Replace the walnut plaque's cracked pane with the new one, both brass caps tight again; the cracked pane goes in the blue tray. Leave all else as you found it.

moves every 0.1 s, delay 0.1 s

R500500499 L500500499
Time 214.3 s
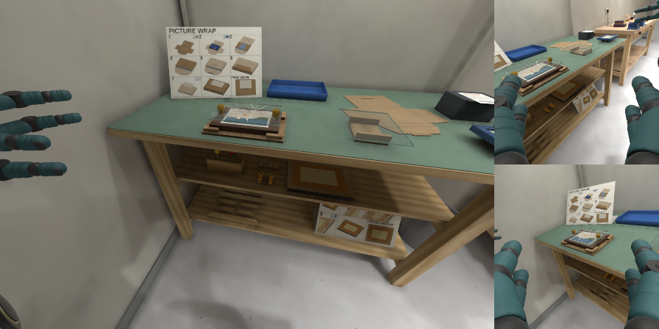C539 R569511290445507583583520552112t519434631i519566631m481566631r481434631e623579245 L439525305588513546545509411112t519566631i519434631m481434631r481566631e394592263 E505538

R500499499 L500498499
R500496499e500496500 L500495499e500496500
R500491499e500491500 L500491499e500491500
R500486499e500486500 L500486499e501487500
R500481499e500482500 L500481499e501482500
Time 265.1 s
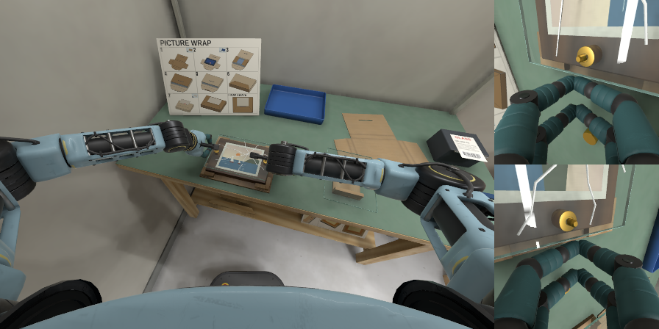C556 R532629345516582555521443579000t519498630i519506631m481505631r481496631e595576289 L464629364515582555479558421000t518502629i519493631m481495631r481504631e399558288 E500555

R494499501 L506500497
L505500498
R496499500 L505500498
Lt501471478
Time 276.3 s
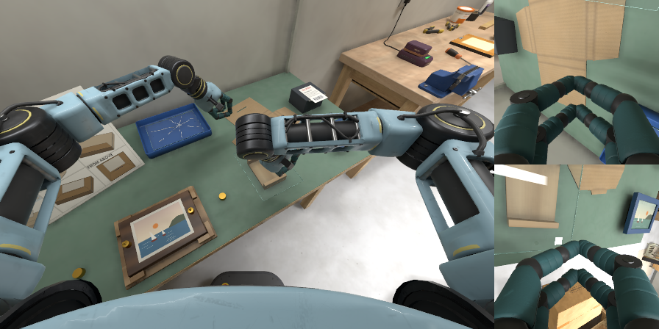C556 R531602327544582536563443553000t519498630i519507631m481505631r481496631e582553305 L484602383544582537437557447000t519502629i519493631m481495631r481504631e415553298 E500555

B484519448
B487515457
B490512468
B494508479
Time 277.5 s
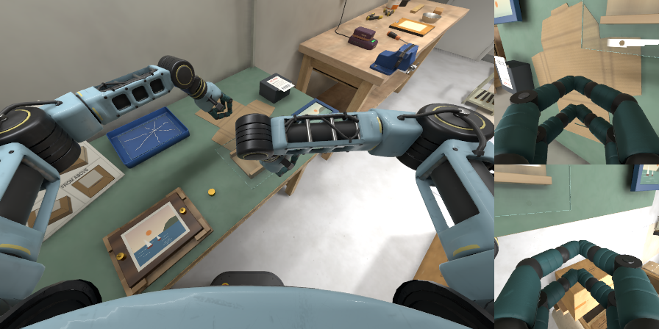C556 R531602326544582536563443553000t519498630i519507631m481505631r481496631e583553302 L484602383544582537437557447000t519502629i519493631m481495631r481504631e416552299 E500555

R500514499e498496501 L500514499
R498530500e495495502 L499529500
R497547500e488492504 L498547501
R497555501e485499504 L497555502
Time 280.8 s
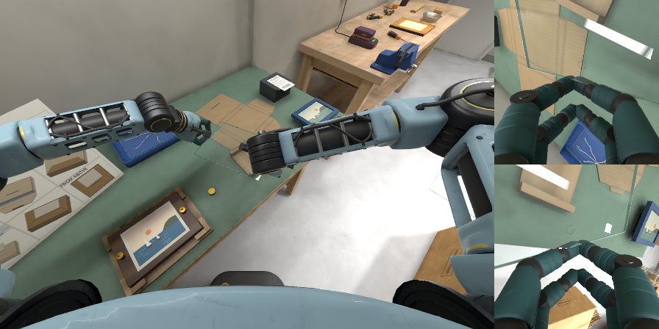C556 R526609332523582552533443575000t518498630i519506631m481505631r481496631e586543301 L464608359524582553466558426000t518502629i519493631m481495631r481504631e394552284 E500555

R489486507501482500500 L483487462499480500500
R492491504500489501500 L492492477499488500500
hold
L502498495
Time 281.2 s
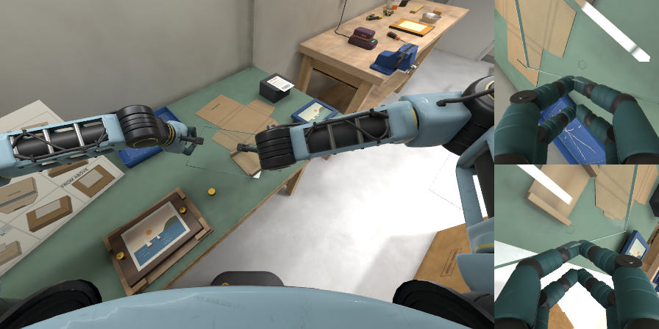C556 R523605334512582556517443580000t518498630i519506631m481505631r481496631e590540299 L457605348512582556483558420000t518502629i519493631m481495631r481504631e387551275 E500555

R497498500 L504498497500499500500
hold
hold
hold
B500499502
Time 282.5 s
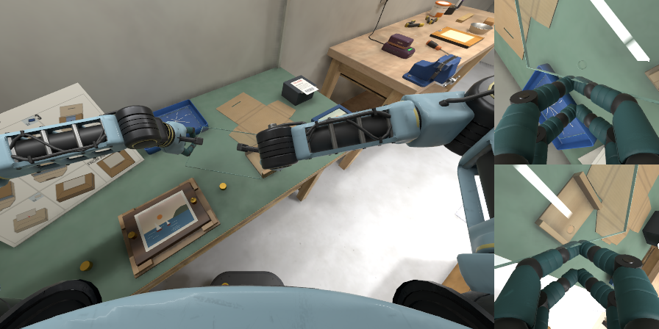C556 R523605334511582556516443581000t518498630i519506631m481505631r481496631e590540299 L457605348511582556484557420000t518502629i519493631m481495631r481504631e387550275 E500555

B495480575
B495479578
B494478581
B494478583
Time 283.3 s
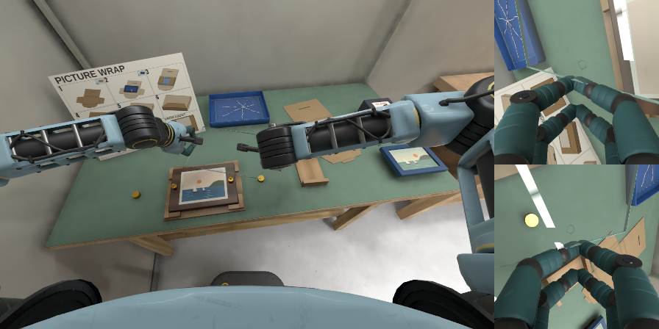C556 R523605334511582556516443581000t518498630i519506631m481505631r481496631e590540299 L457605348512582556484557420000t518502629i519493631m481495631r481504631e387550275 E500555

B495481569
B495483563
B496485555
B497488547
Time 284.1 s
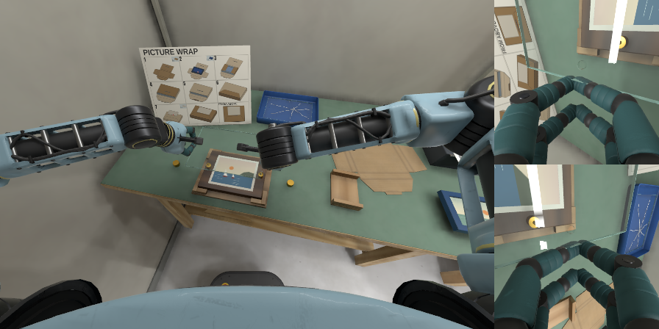C556 R523605334511582556516443581000t518498630i519506631m481505631r481496631e590540299 L457605348512582556484557420000t518502629i519493631m481495631r481504631e387550275 E500555

hold
hold
hold
hold
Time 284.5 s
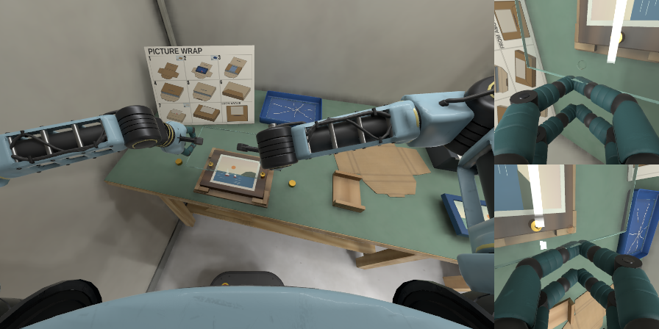C556 R523605334511582556516443581000t518498630i519506631m481505631r481496631e590540299 L457605348511582556484557420000t518502629i519493631m481495631r481504631e387550275 E500555

hold
R500511498500501500500 L508511497
R503524497500502500500 L511525498499501500500
R506538496499502500500 L514539498498502500500
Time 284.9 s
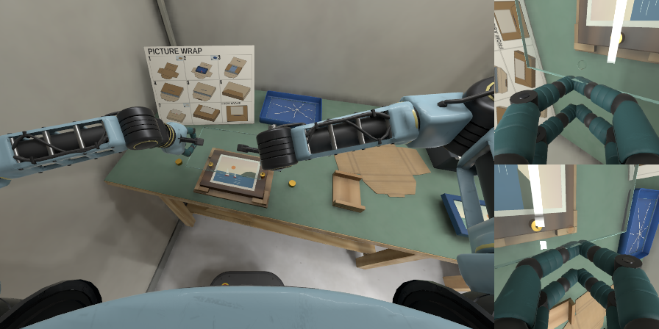C556 R524608334512582556517443581000t518498630i519506631m481505631r481496631e590541299 L458608348511582556483557420000t518502629i519493631m481495631r481504631e388552276 E500555

R507543495499503501500 L515544498498502500500
R506540494e496520501 L514541498498502500500
R505533495499502501500e497515501 L513533497499502500500
R502520496 L510521497
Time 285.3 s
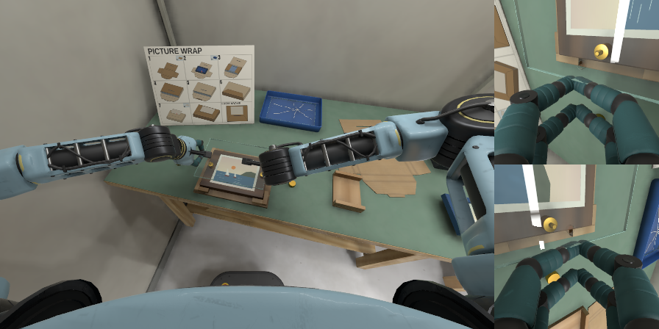C556 R526621333513583554518444581000t518498630i519506631m481505631r481496631e590547299 L460621348512583554481555419000t518502629i519493631m481495631r481504631e390556278 E500555

hold
hold
R497500499
hold
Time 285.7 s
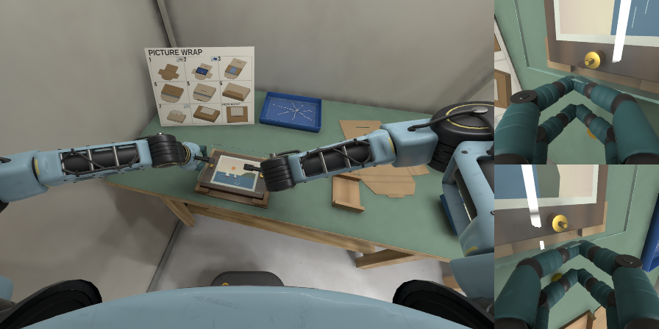C556 R527626332513583553519445581000t518498630i519506631m481505631r481496631e590550299 L462626348513583554480555419000t518502629i519493631m481495631r481504631e392559280 E500555

hold
R497502500 L504502498
R497506500 L504506498
R497508500 L504508498499500500500
R497508500 L504508498
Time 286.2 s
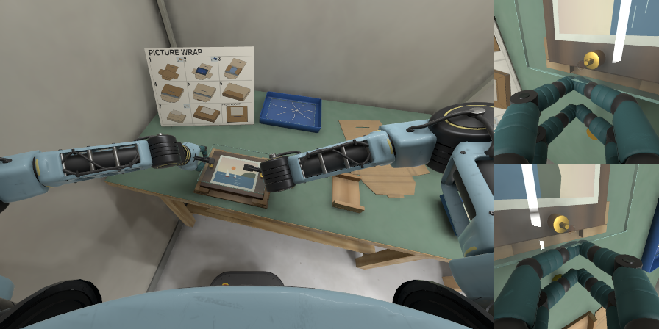C556 R527627332513583553519445581000t518498630i519506631m481505631r481496631e590551299 L462627348513583554480555419000t518502629i519493631m481495631r481504631e392559280 E500555

L504505498
hold
R497499499500501501500
hold
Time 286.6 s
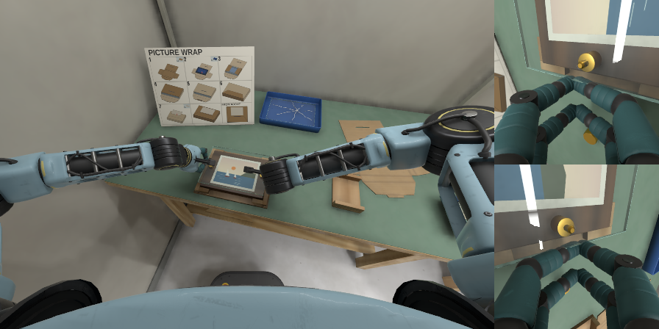C556 R527629332513584553519445581000t518498630i519506631m481505631r481496631e590552299 L461629348513584553480554418000t518502629i519493631m481495631r481504631e392560280 E500555

hold
hold
R497501500t501526480i500460464m500460464r500540464 L504502498t500474481i500539466m500541464r500460464
R498503500500500500500t501513491i500474482m500475482r500524482 L504504498t500487491i500525483m500525482r500475482
R500503499t501497500i500496497m500497497r500501497 L502504498t500503500i500504497m500502497r500498497
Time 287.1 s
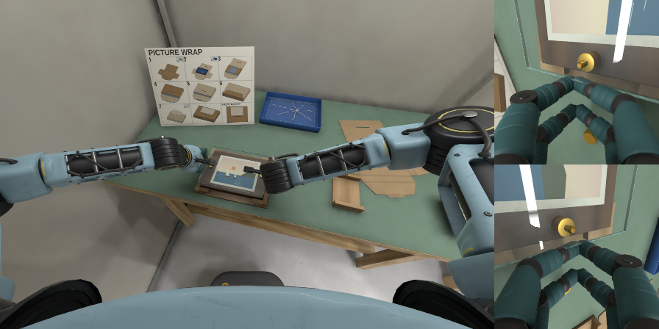C556 R527630332513584553520445581000t518498630i519506631m481505631r481496631e590552299 L461630348513584553480554418000t518502629i519493631m481495631r481504631e392560280 E500555

R503501498t501491501i500506500m500506500r500492500 L499501499t501509501i500495500m500493500r500508500
R506500497t500491502 L495500500t501510502
R508498496t500491502m500505501 L492498501t501509502i500495501
R508485497500500500500t500495501 L493491501
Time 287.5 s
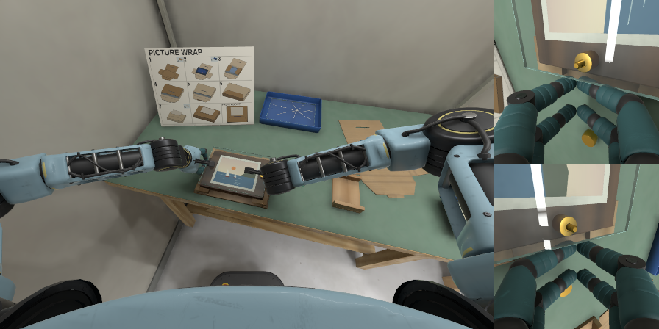C556 R528631332513584553519445582003t519490631i519509631m481509631r481491630e590553299 L461631348513584553480554418003t518509630i519491630m481491631r481509630e392560280 E500555

R507472499498496498500t500499500 L495482500500499500500t500501500
R510468500491485493500t500502499m500501500 L495473500498498499500t500498499
R515474501483472488500e519469490 L491470501494496499500e497491498
R519484502477460485500 L481475503487493499500t500498500e498484501
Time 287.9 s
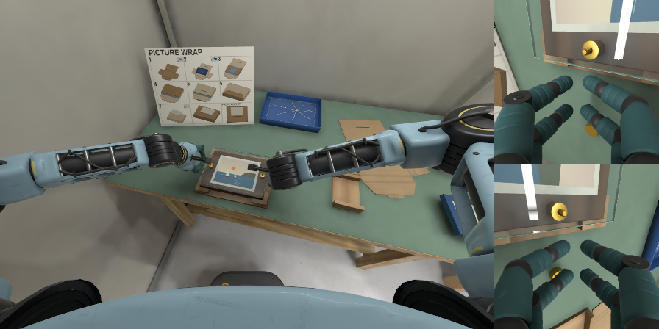C556 R530624332512585551514447584010t518486631i519512631m481512631r481488631e594549297 L459626348513584552481554418010t519514631i519488631m481488631r481512631e390558278 E500555

R522492503474454485500t500501500 L470486504479488499500
R522499503474451488500 L460494507473484500500
R522502503474450491500 L456500507470481501500
R522503503476450495500 L458502507471482502500
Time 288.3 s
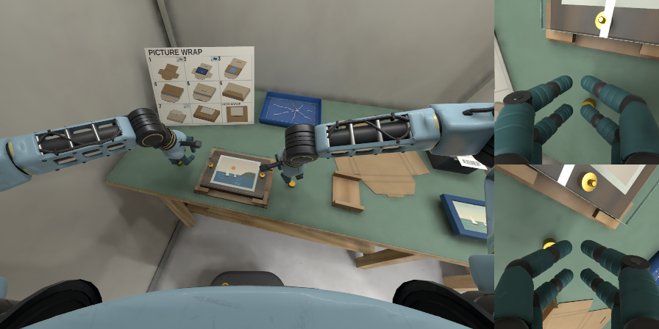C556 R537620332507595531463474589008t518488631i519512631m481512631r481488631e601540293 L450620350508593536492537407008t519512631i519488631m481488631r481512631e390554279 E500555

R521502502478451497500 L463502505474483503500
R518502502482459500500 L471501504480487503500
R513501501487468501500e500501500 L478501502486490503500
R508501500492481501500 L487501501492494502500
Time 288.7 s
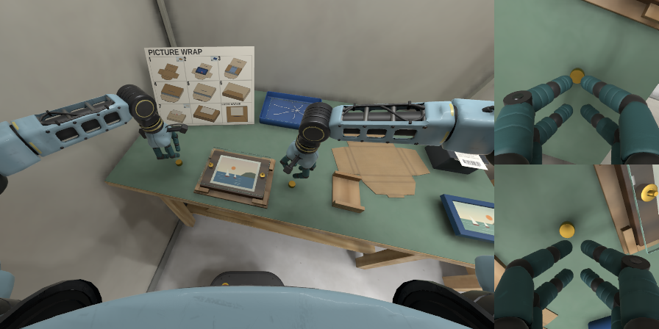C556 R544621333501600507420497560008t518488631i519512631m481512631r481488631e604541290 L437621351502600507511507401008t519512631i519488631m481488631r481512631e394553283 E500555

hold
hold
hold
hold
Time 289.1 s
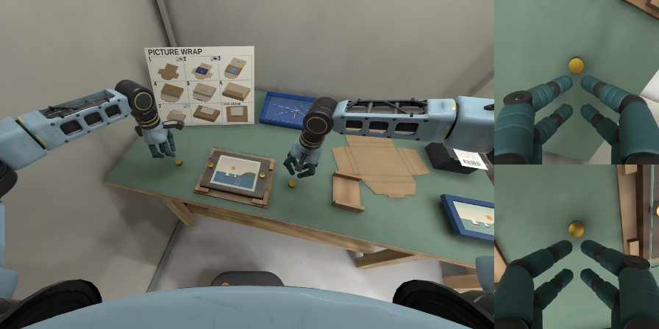C556 R545622333500600500411500545008t518488631i519512631m481512631r481488631e604541290 L433622352500600500516500401008t519512631i519488631m481488631r481512631e396553285 E500555

R500512499t500494500i500506500m500506500r500494500 L501512499t500506500i500494500m500494500r500505500
R500524499t500483500i500517500m500517500r500483500 L501524499t500517500i500483500m500483500r500517500
R500533499 L501533499r500516500
R501534499 L500534500e508510506
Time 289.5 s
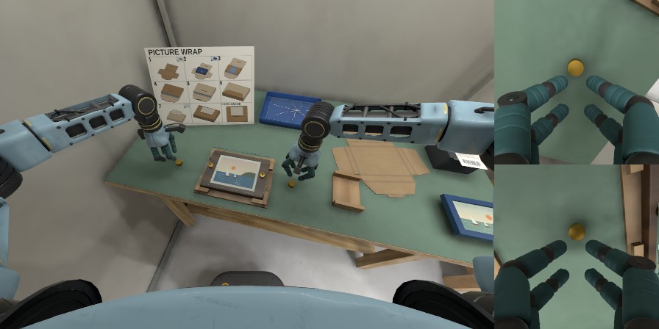C556 R545626333500600500411500546026t518478631i519521631m481521631r481480631e604542291 L433626352500600500516500401026t519522631i519479631m481480631r481521631e396554286 E500555

R501530499r500494500 L500530500
R501524498 L500524499
R500514498 L501514498
hold
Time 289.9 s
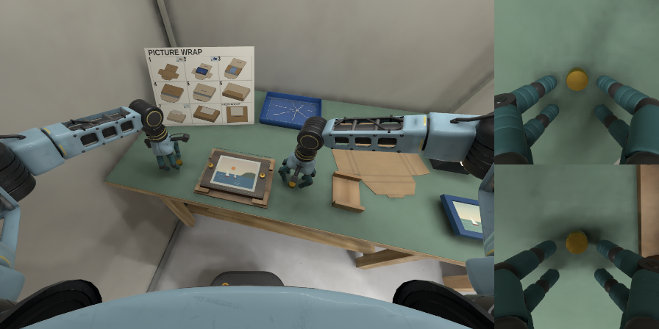C556 R546637333500600500411500546041t518471631i519529631m481529631r481471631e602547293 L433637352500600500516500401041t519529631i519471631m481471631r481529631e398558287 E500555

R500501499
L500500499
hold
hold
Rt500512500i500488500m500488500r500512500 Lt500488500i500512500m500512500r500488500
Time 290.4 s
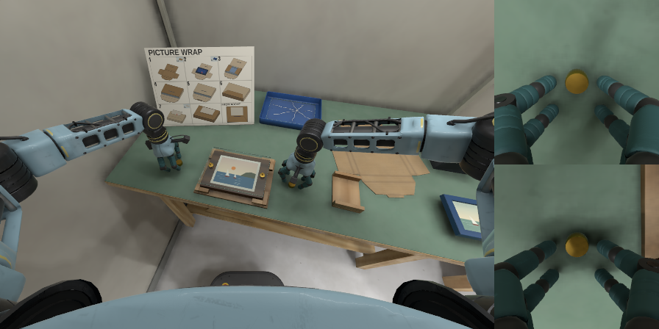C556 R545638333500600500411500546042t518471631i519529631m481529631r481471631e602548293 L433638352500600500516500401042t519529631i519471631m481471631r481529631e399559287 E500555

hold
Rt500512500i500488500m500488500r500512500 Lt500488500i500512500m500512500r500488500
Rt500504499i500494498m500494498r500506498 Lt500496499i500506499m500506499r500494499
Rt500514494i500479491m500479491r500521491 Lt500486494i500521491m500521491r500480491
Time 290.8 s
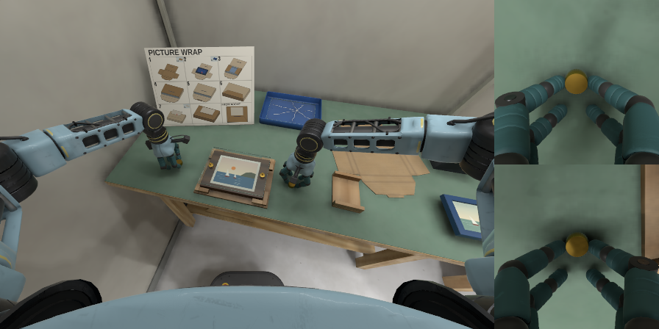C556 R545638333500600500411500546021t518482631i519520631m481518631r481482631e602548293 L433638352500600500516500401021t519518632i519481631m481482631r481518631e399559287 E500555

Rt500525486i500462477m500465477r500535477 Lt500475486i500537477m500535477r500465478
Rt500531481i500455467m500460469r500540469 Lt500469480i500545466m500540468r500460469
Rm500470476r500530476 Lt500470482m500530475r500470476
R500496498t500521488i500470476m500468475r500532475 L500497499t500470482i500546465m500531475r500469475
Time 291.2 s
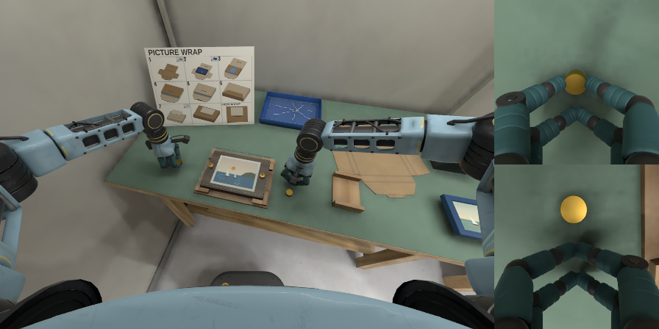C556 R545638333500600500411500546000t518494625i519504625m481505625r481495625e602548293 L433638352500600500516500401016t519514629i519482631m481496625r481505625e399559287 E500555

R500499499t500493506i500509506m500508506r500492506 L500499499
Rt500500502i500495500m500494499r500506499 Li500546464
Rt500513494i500477487m500476486r500524486
Rt500526482i500463469m500462468r500537468
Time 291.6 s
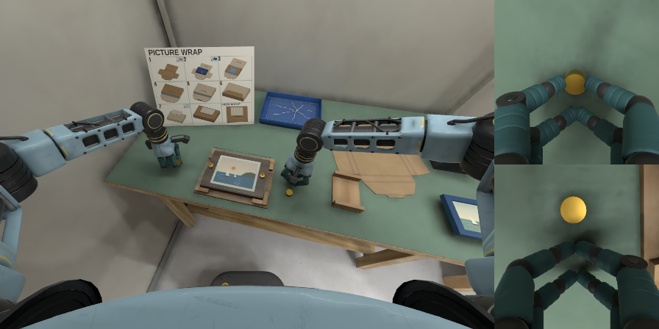C556 R545637333500600500411500546000t518492629i519505627m481506628r481494628e602548293 L433638352500600500516500401016t519514629i519483631m481496626r481505625e399559287 E500555

Rt500525483i500466471m500464469r500536469
Rt500492503i500513504m500510503r500490503
R500499498t500480503i500525504m500523503r500478503
R500498496t500478503i500526504m500524503r500476503
R497498491
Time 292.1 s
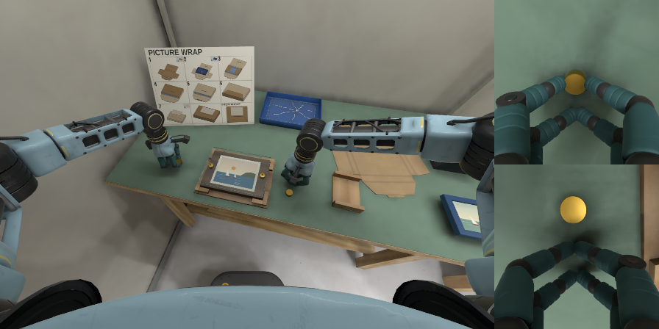C556 R545637333500600500411500546005t518487630i519509629m481510629r481490629e602548293 L433638352500600500516500401016t519514629i519483631m481496626r481505625e399559287 E500555

R495498484
R492500479
R491501477
R493502481
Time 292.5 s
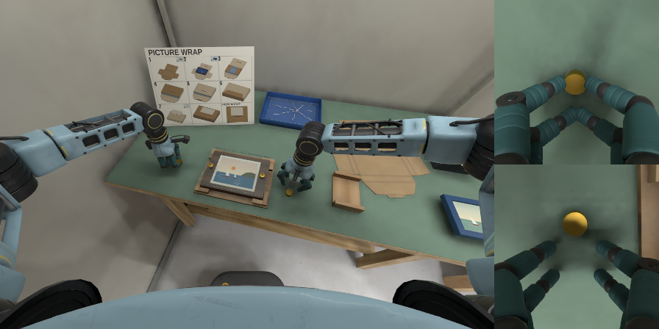C556 R544637329500600500411500546041t518471631i519528631m481528631r481472631e602548292 L433638352500600500516500401016t519514629i519483631m481496626r481505625e399559287 E500555

hold
hold
R500500498
hold
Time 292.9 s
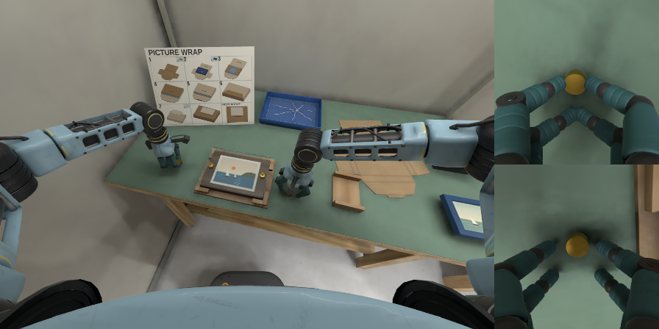C556 R542638324500600500411500546041t518471631i519529631m481529631r481471631e603548292 L433638352500600500516500401016t519514629i519483631m481496626r481505625e399559287 E500555

hold
Rt500508500i500492500m500492500r500508500
R500498499t500512500i500488500m500488500r500512500 Lt500471484
R500492499t500512500i500488500 L501495499
R500483499t500508500m500492500r500508500 L501491499
R499469499500499500500t500508497i500487496m500487496r500513496 L501484498
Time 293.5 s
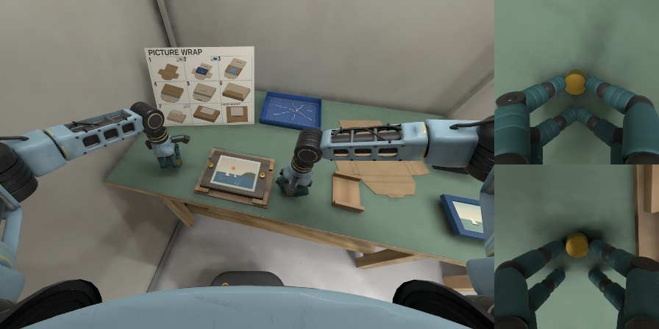C556 R542637324500600500411500546022t518481631i519520631m481520631r481480631e603548292 L433637352500600500516500401016t519515629i519483631m481496626r481505625e399559287 E500555

R498457499500495500500t500517493i500474488m500475488r500525488e504479496 L500478498
R493456500500480499500t500516493i500475488m500475488r500525488 L500470498
R487462501500463499500t500497503i500505503m500505503r500496503 L502464499500498500500
R483474502500450499500t500504499i500493497m500492497r500508497 L507463497500492500500i500546463
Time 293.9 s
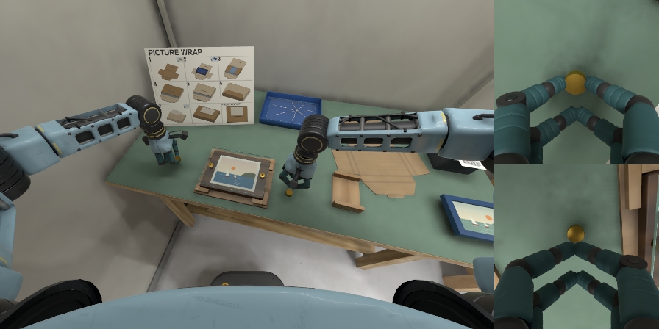C556 R541625324500600501408500539000t518493627i519504626m481505626r481494626e604542291 L433631352500600501516501401016t519515629i519483631m481496626r481505625e397556286 E500555

R481483503499445500500t500494503i500508504m500507504r500493504e485495510 L514466495500484500500
R481490503499443500500t500496502i500507503e483497511 L523473491499475500500
R480494503500442500500e483499511 L530481489499468500500
R480497502500441500500e482500511 L533489488499464500500
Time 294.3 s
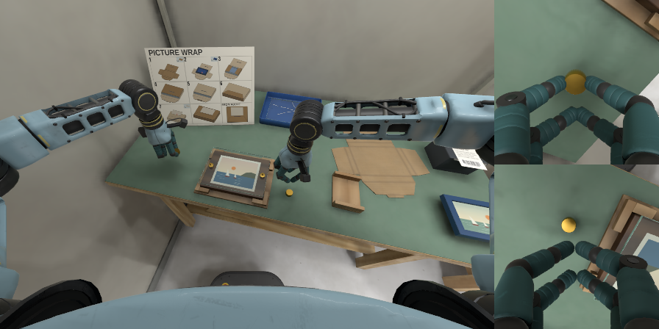C556 R535618326500600500402500480004t518489630i519508629m481509630r481491630e600540293 L437620351500600501531501405016t519515629i519483631m481496626r481505625e396553286 E500555

R480498502500441500500e483500510 L534494488500462500500
R480499502500442500500e482501510 L534498487500462500500
R480499503500442501500e483502509 L534499487500462500500
R480500503500442501500 L534499487500462500500
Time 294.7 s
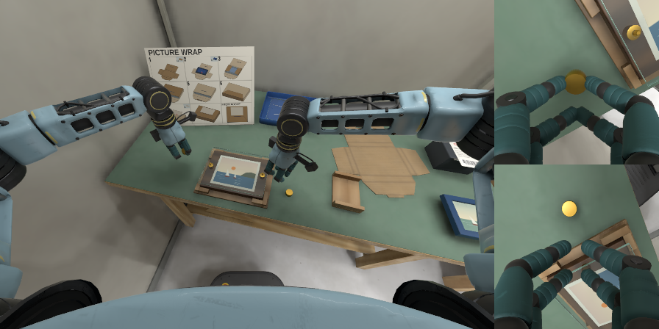C556 R528617327501600500436500423010t518487631i519513631m481513631r481487631e595539297 L448617347500600500567500426016t519515629i519483631m481496626r481505625e399552288 E500555

R480500502500441501500 L535499487500462500500e515500512
R481500502501442500500 L535499488500462500500e516501512
R481499502501442500500 L534499488500462500500e515499511
R481499502501443500500 L531500488500465499500
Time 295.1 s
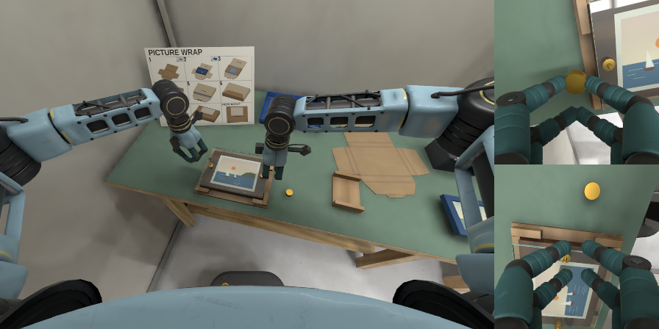C556 R521617328500600499499499400010t518487631i519513631m481513631r481487631e589541299 L460617343500600500593500462016t519515629i519483631m481496626r481505625e403552292 E500555

R481499502500445500500 L527499489500469499500
R484500502500454501500 L521499491500476500500
R488500501500466501500e488502504 L516499493500483500500
R494499500501480501500 L509500496500490500500
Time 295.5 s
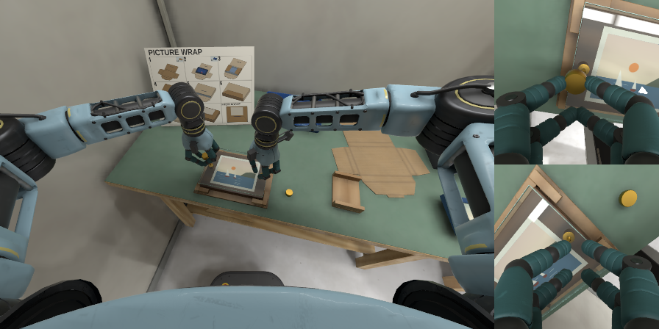C556 R515617329501600500558499419010t518487631i519513631m481513631r481487631e583542302 L469617340500600500600500498016t519515629i519483631m481496626r481505625e407553295 E500555

R498499499 Lt499471484i501546462
R500499499501497500500
R500499499500499500500
hold
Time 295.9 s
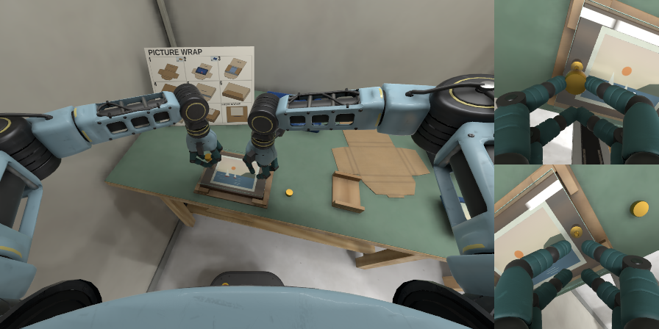C556 R513617329500600500572500430010t518487631i519513631m481513631r481487631e582542302 L471617339500600500600500507016t518515629i519483630m481496626r481505625e409553295 E500555

hold
hold
R509501495500510500500t500488500i500512500m500512500r500488500
R519502491500521500500t500484500i500516500m500516500r500484500
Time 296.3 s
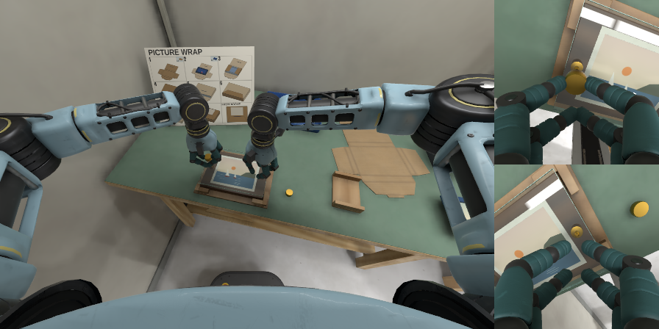C556 R513617329500600500572500431010t518487631i519513631m481513631r481487631e582542302 L471617339500600500600500507016t518515630i519483630m481496626r481505625e409553295 E500555

R532503486500535500500
R540504483500544500500e535496485
R545507481500550500500i500504500m500504500r500496500
R544512481500550500500
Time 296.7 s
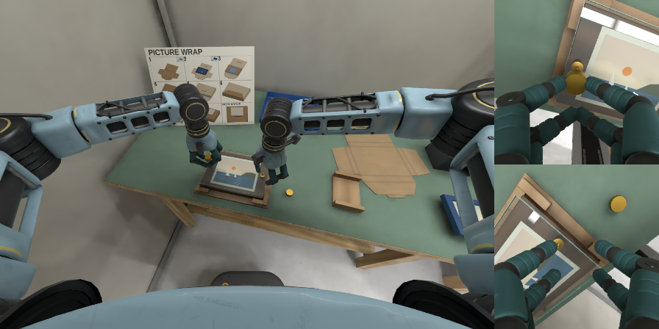C556 R522618326500600500546500411040t518472631i519527631m481527631r481473631e590541299 L471617339500600500600500507016t518515630i519483630m481496626r481505625e409553295 E500555

R534523484499540500500
R523533489499526500500 L500499499
R511538494499513499500 L500499499
R505536497
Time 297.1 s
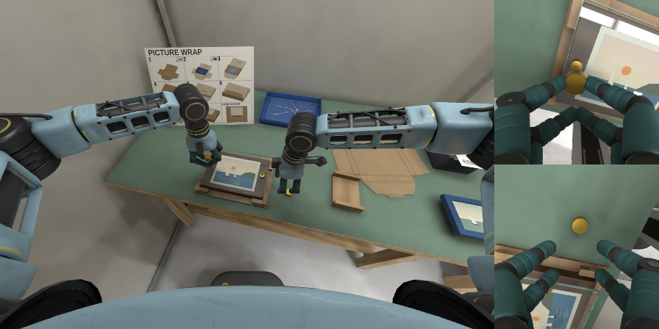C556 R534626321499600500497500400042t518471631i519529631m481529631r481471631e600545294 L471617339500600500600500507016t518515630i519483630m481496626r481505625e408553296 E500555

R501530498
R500523498
R500514498
R500507499
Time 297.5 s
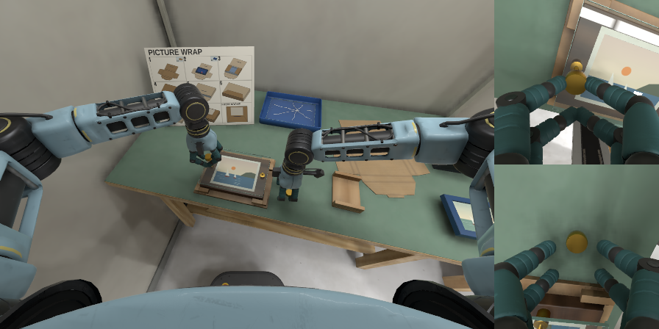C556 R535636320500600499494499400042t518471631i519529631m481529631r481471631e599549294 L471617339500600500600500507016t518515630i519483630m481496626r481505625e409553295 E500555

Re499498501
hold
hold
hold
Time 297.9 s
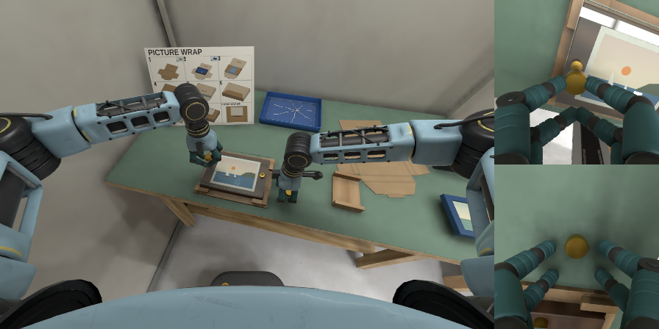C556 R535638321500600500494500400042t518471631i519529631m481529631r481471631e599549295 L471617339500600500600500507016t518515630i519483630m481496626r481505625e408553295 E500555

hold
Rt500512500i500488500m500488500r500512500
hold
Rt500512500i500488500m500488500r500512500 Lt501471484i499546461
